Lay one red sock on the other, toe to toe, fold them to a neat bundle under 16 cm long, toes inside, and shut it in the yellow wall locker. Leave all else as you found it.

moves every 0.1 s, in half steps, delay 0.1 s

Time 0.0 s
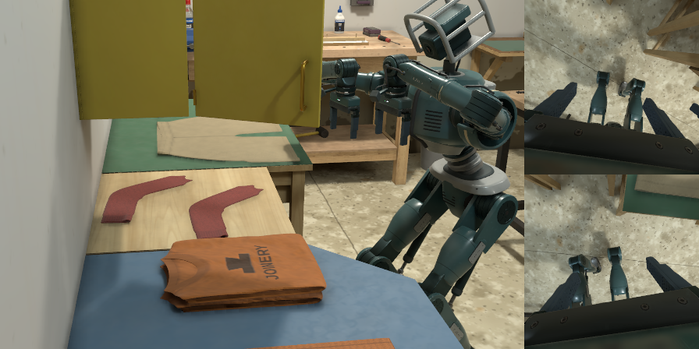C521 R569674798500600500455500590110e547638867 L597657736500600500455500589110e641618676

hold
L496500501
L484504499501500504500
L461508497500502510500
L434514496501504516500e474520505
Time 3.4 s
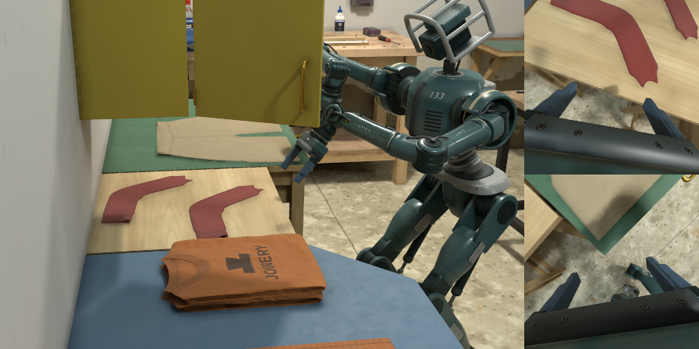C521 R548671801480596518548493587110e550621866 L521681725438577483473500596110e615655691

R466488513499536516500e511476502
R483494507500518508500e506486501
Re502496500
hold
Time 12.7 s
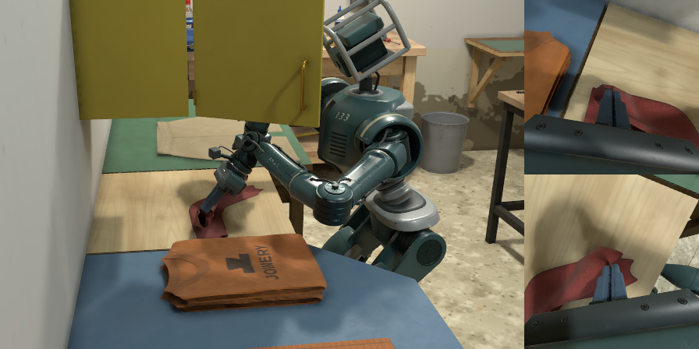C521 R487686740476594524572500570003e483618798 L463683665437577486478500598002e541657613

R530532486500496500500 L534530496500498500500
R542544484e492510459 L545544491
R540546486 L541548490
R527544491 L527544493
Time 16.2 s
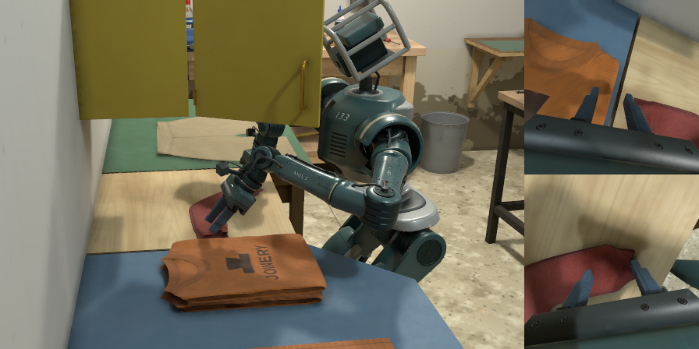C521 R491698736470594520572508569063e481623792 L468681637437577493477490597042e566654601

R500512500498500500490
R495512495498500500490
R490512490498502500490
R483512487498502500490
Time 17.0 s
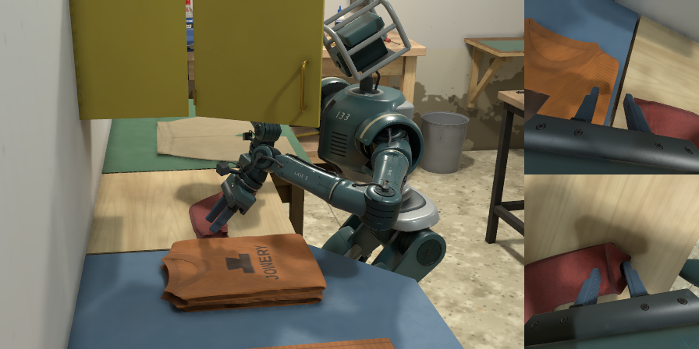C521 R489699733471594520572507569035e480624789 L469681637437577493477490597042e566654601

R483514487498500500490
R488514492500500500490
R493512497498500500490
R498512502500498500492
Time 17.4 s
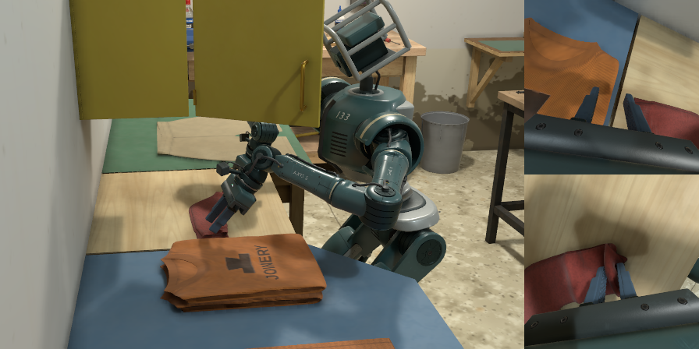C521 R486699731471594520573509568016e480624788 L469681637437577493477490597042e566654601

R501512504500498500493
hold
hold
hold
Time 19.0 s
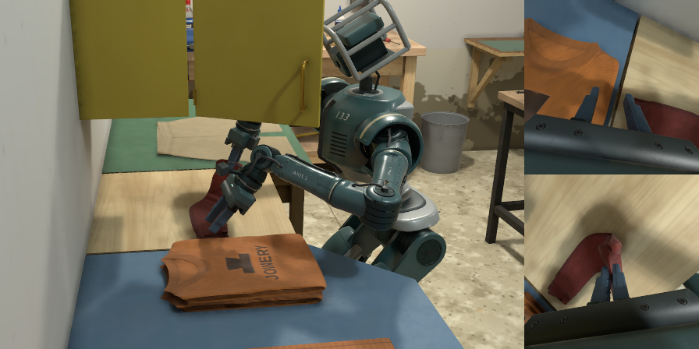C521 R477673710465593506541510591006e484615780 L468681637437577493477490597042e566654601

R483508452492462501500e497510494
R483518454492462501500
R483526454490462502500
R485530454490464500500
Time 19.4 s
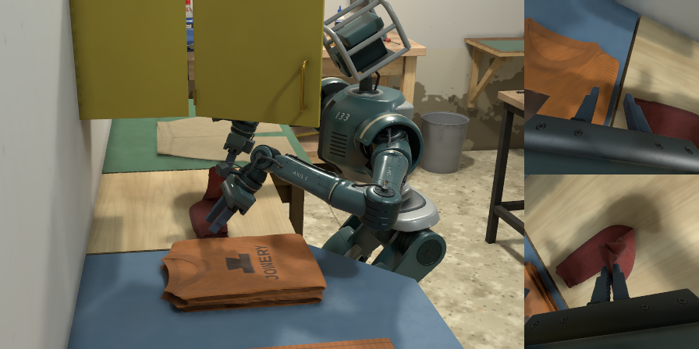C521 R474675700464593491515515598006e483617779 L468681637437577493477490597042e566654601

R483536454492468500500
R486540456492476501500
R487544462494486501500
R490546467
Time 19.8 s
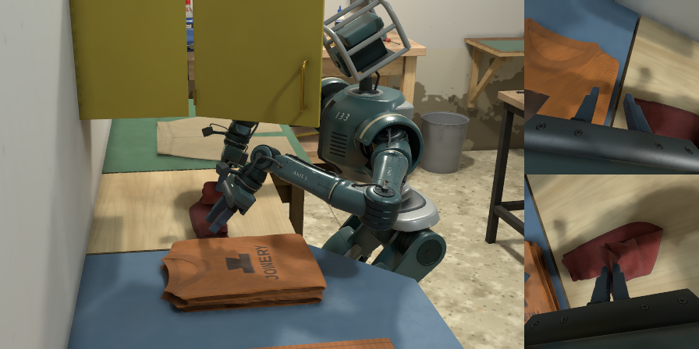C521 R470683691467592479494521598006e481624777 L468681637437577493477490597042e566654601

R489550472
R491550475
R495534485
hold
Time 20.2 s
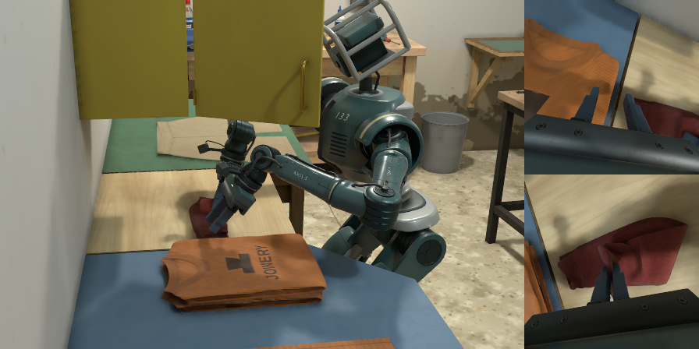C521 R468693685467592478493521598006e480630772 L468681637437577493477490597042e566654601

hold
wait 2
R500500500500500500508
hold
hold
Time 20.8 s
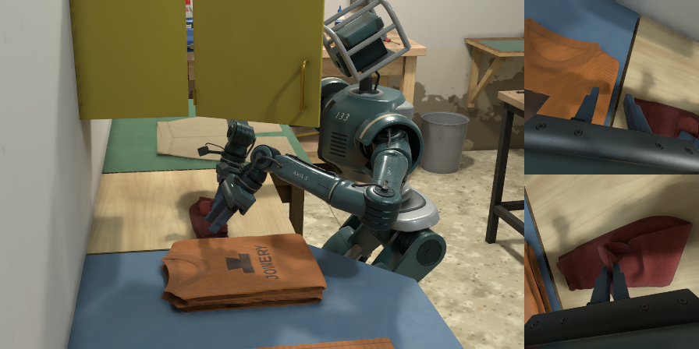C521 R468694685467592478493521598011e480631771 L468681637437577493477490597042e566654601

hold
R500500500500500500511
R500498500
hold
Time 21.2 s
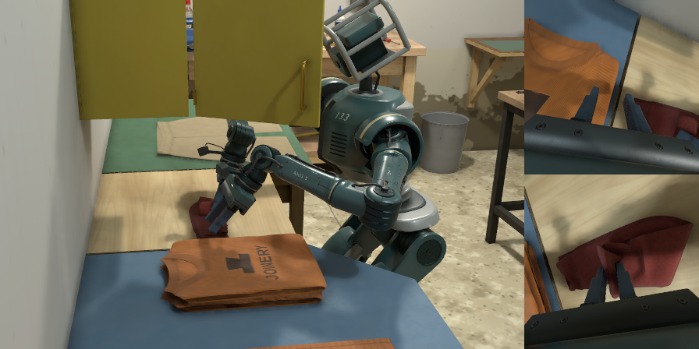C521 R468694685467592478493521598023e480631771 L468681637437577493477490597042e566654601

hold
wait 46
R500494500500500500506
R500468500
R498440502500500500507
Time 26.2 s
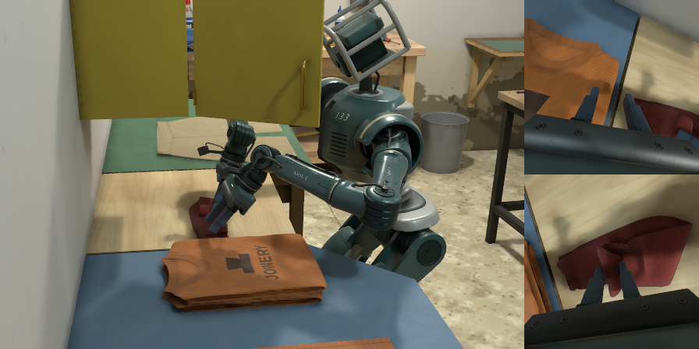C521 R468693685467592478493521598029e480631771 L468681637437577493477490597042e566654601

R497442507
R496462513502500502506
R493478526503500504500
R487482541503498506504
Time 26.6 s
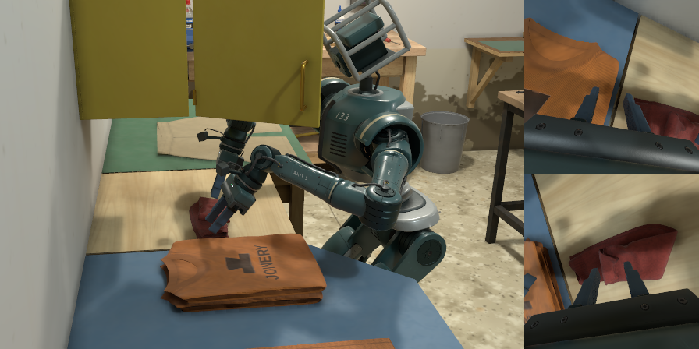C521 R467683686467592478493521598042e481626773 L468681637437577493477490597042e566654601

R479486559503496507500
R475488574506496509504 L500502508
R472490587506496511500 L499510547500502500500
R468490598507496513503 L496518588500504500500
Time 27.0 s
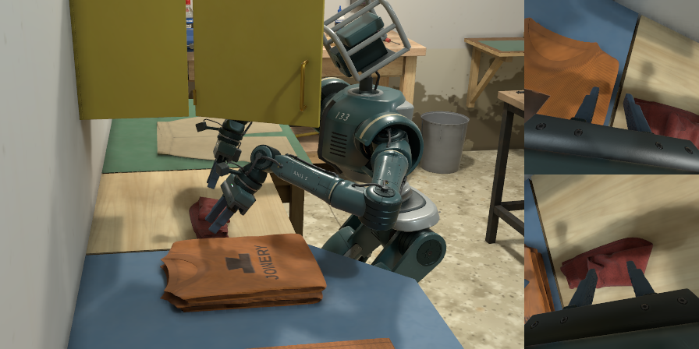C521 R464680698463591480490518598050e480623783 L468681637437577493477490597042e566654601

R465492604507496515500e512488593 L495524603500504500500
R465494604507496515500 L498528594
R466494602507496515500 L499532559500502500500
R467498604509496513504 L499532527
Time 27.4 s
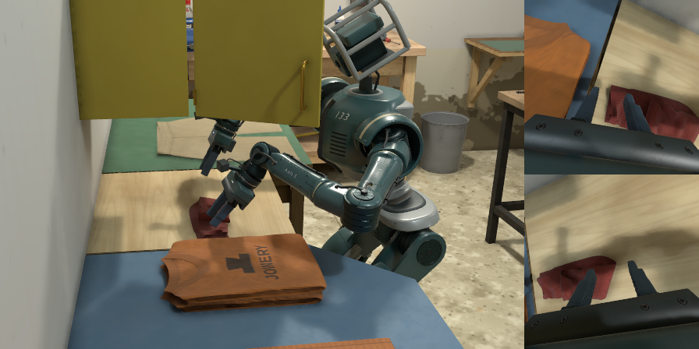C521 R457678719454587483486512598053e483622803 L468686656437577495479490597042e555658605

R464496602509496513500 L501534506
R464498602509496515500 L500534500
R465498604507498515500 L500536498
R470498597507498513500e548516580 L500534500
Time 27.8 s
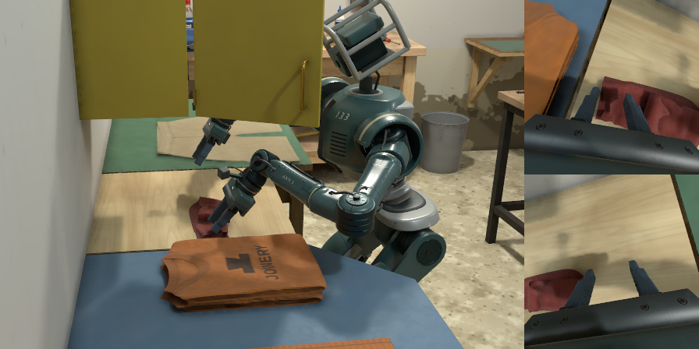C521 R450677741446583486481504598057e489625823 L468693659437577495480490597042e554662607

R481498561504498509500 L502522500
R492498522
R498500500
hold
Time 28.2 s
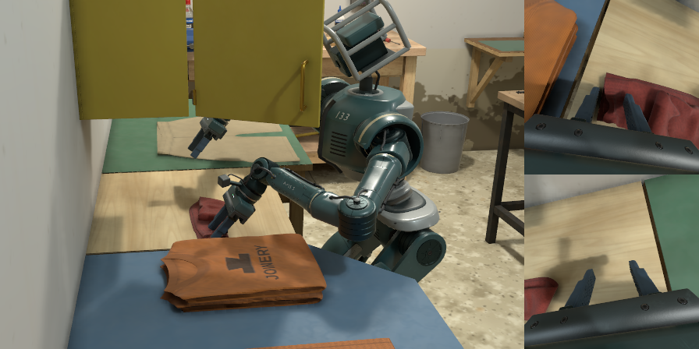C521 R446677755441579487480500598057e497627834 L468697659436577495480489597041e555664607

hold
L500508498
L500512500
hold
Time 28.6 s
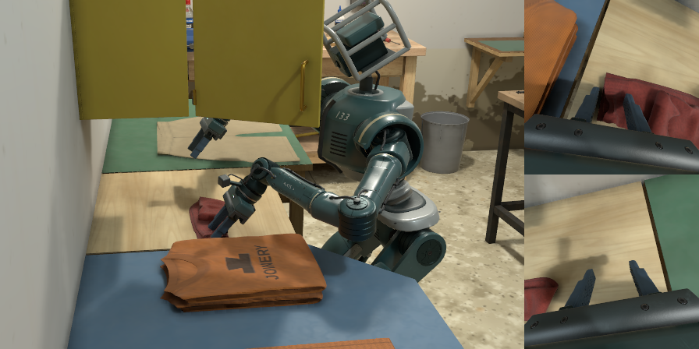C521 R446677754441580488480500598057e496627834 L468697659436577495480489597041e555664607

hold
hold
L499512504502500498487
L496510511502500498473
L495510517e485500507
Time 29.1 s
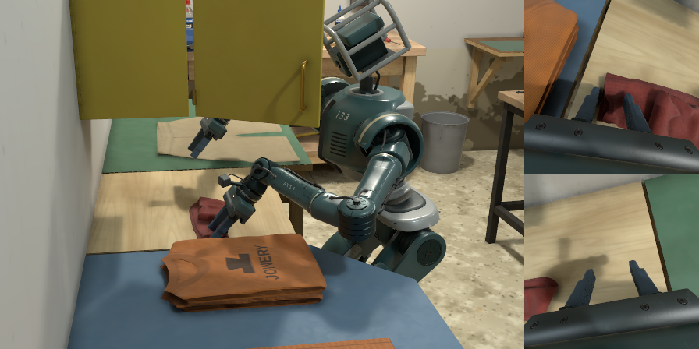C521 R446677754441580488480500598057e496627834 L468697659436577494479490597036e555664607

L495510519502502498490e485498507
L497510517500500498490
L497512515500500498490
L498512511502502498490
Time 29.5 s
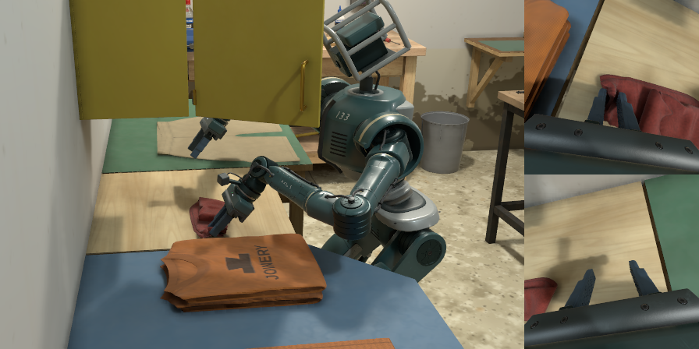C521 R446677754441580488480500598057e496627834 L467697663436577495480490597015e552664608

L499512504502500498495
L500512502500500498495
hold
hold
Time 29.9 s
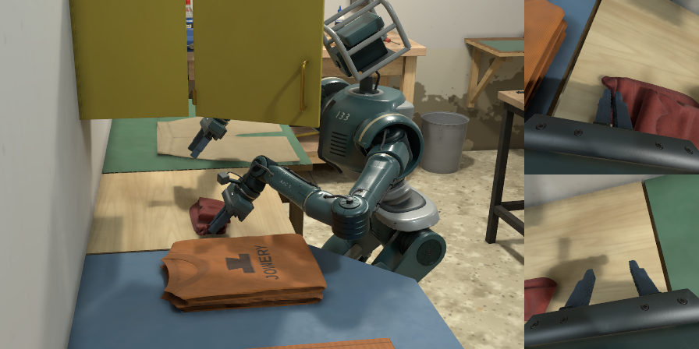C521 R446677754441580488480500598057e496627834 L467697664435576495480490597005e551664609

hold
L500484510
L498454523501500496500
L495436536
L494438544500502500500
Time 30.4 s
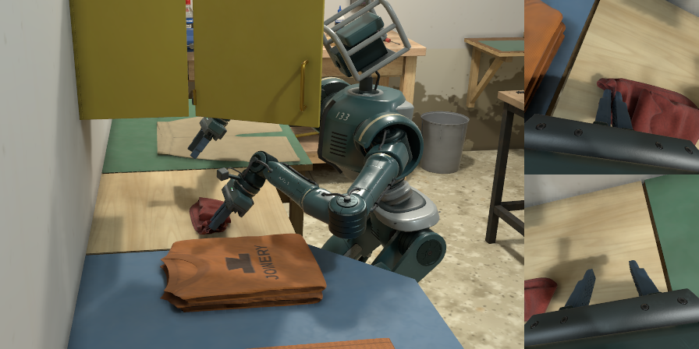C521 R446677754441580488480500598057e496627834 L467693666437577495480490597005e548663610

L492444556494506499500
L491448569487512498500e433466541
L491462579485518499500
L491480581487522498500
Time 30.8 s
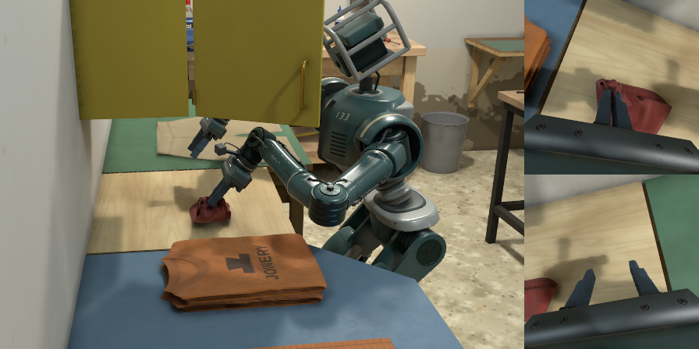C521 R446677754441580488480500598057e496627834 L466681677437578495485494599005e537657616

L491502583492524500500
L493518581498522500500
L495532572500516500500
L495536560502510500500
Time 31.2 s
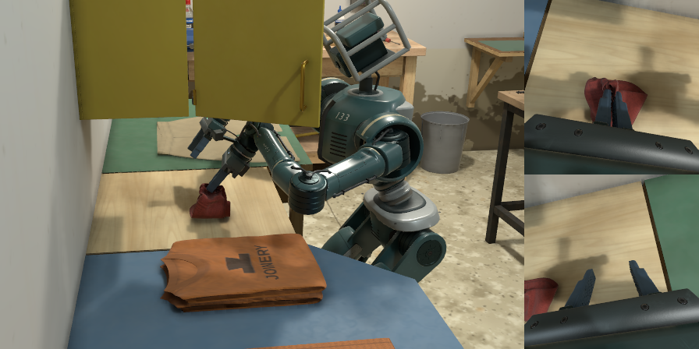C521 R446677754441580488480500598057e496627834 L465681694437578500500501600005e527656626

L494540546502506500500
L498540531
L499524516e494506511
L501510506
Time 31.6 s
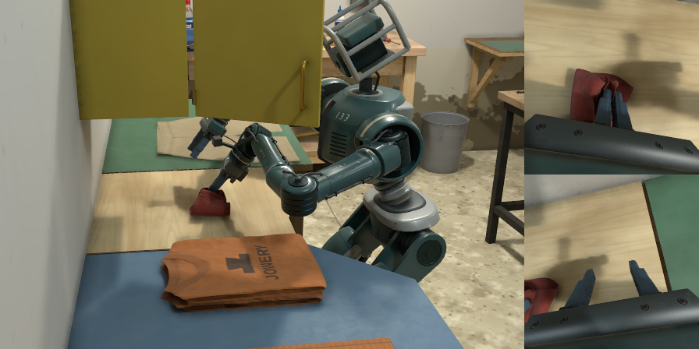C521 R446677754441580488480500598057e496627834 L464688705437578503505500600005e523661632

hold
hold
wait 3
L500498498
hold
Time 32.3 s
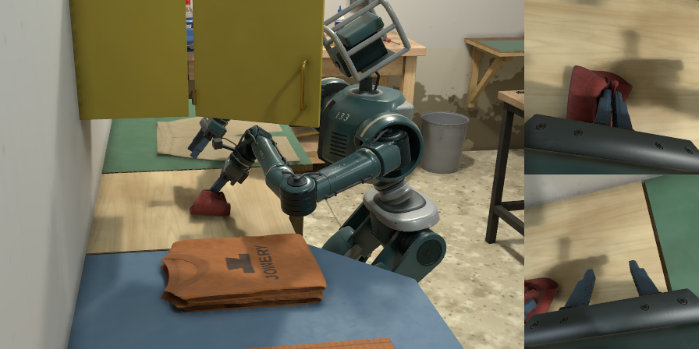C521 R446677754441580488480500598057e496627834 L464690705437578504505500600005e523661633

hold
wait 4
L499502504500500500514
L499504506500500500525
L498504513
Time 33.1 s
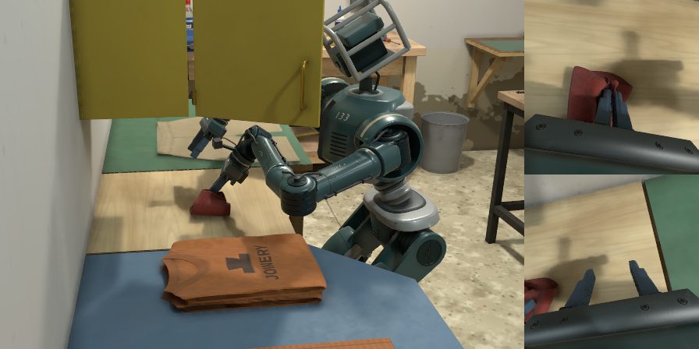C521 R446677754441580488480500598057e496627834 L464689705437578503505500600009e523660633

L499502518500500500515
L497500535
L495498548
L495492548
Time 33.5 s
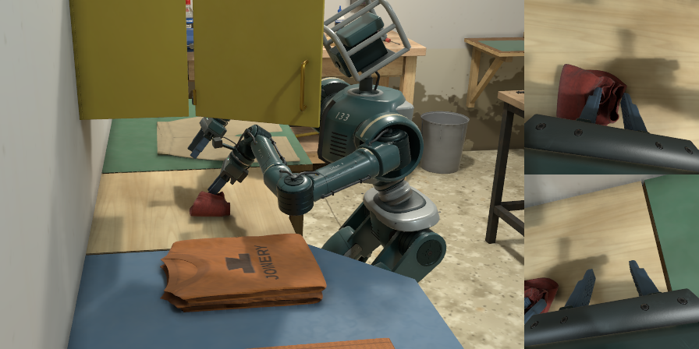C521 R446677754441580488480500598057e496627834 L464690710437578503505500600033e520661636

L497482535
L497458517
L499438496500498502503
L508448468499490504500e503466483
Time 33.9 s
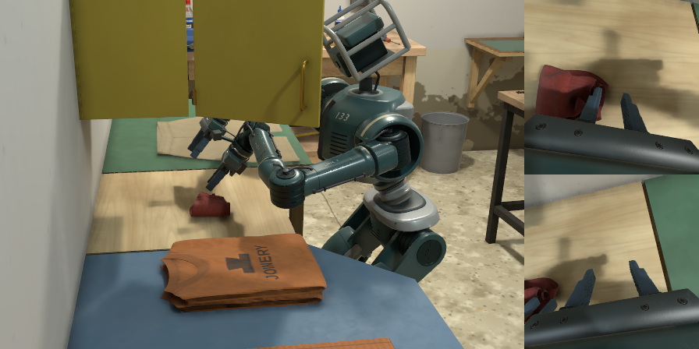C521 R446677754441580488480500598057e496627834 L463686717437578503505500600033e516659644

L516472444499480506504
L524488420500472510500
L529492405498470511500
L536496398498476509500
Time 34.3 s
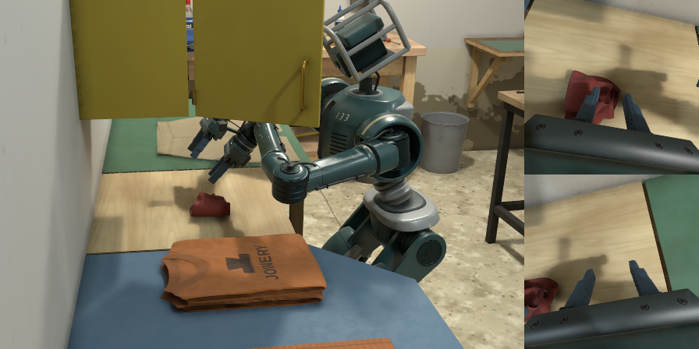C521 R446677754441580488480500598057e496627834 L466678707434575495492500600039e519655637

L537500395499486504495
L537502393500492502500e578500416
L537500395500498500492e590494416
L539500395e603492419
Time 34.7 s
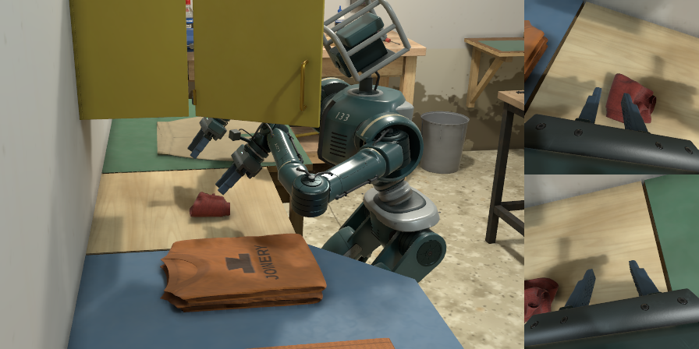C521 R446677754441580488480500598057e496627834 L473678684432572486480500598034e531656621

L539502397500500498493
L536498400
L532500402500500500496
L529500407
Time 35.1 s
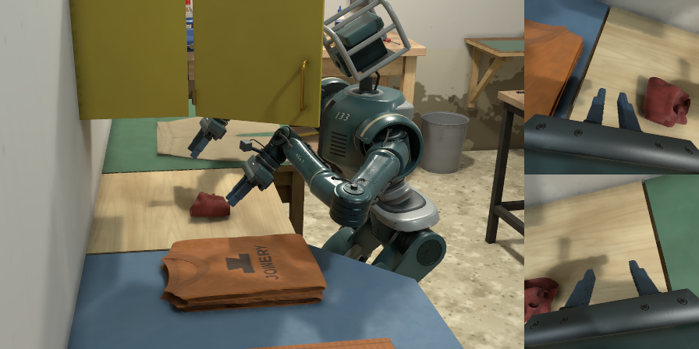C521 R446677754441580488480500598057e496627834 L480678663432572487480500598021e554655606

R503500493 L526496412498504500496
R513502463504502499500 L521492417498510500500
R525504428506504501500 L517488419500516500497
R531504407508506500500 L516484424502524502500
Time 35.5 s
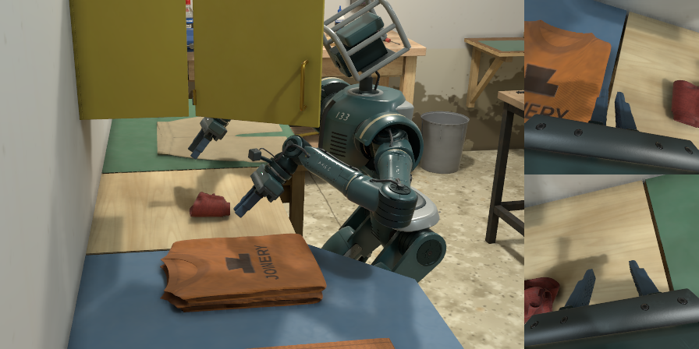C521 R447677752441580489481500598057e494626831 L485677644431572489484500599013e577652599

R533504406506506501500 L515478428501530504500
R535506408506506501500e465474382 L512474435501534506500
R533504408506506501500 L509474441501536504497
R533504406508506500500 L508472448501538504500
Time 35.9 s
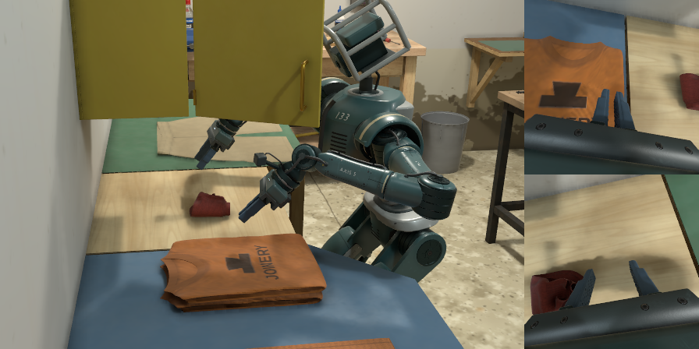C521 R454678732440580495485494599057e485621808 L488672629428570503504499600010e596646599

R533504406508506500500 L505470452501540506495
R533504406506504501500 L504470458501540506500
R533504406506504501500 L503472465501538506500
R533506408506506501500 L502472469501538506500
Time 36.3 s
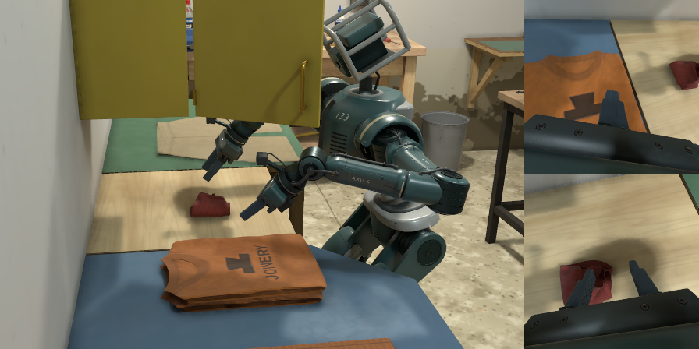C521 R460679712440580503489489599057e482619783 L489666618429567524531499595000e602644600

R530504413507506503500 L501472471501538506500
R520502445 L501482484501524504500
R506500480 L499494496
R500500500
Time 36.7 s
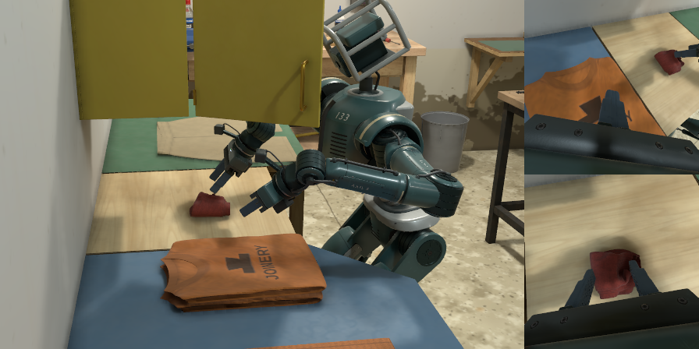C521 R466679695439579509493484598057e485620762 L489661612434564540552500585000e598645599

hold
hold
hold
R493520485500496500500
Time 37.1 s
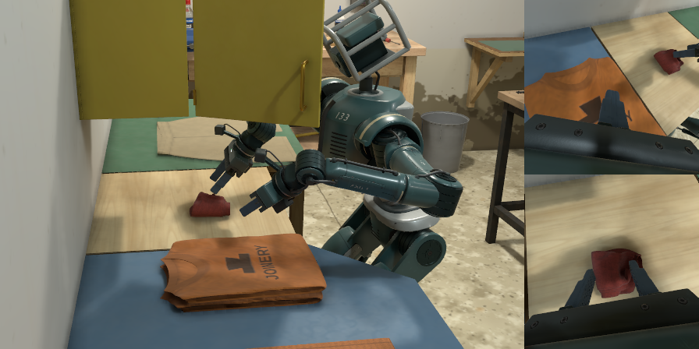C521 R466679695439579508493484598057e485620762 L489661613435564540552500585000e598645599

R488540470500494500500
R490548471
R497542484500498500500
R499538496
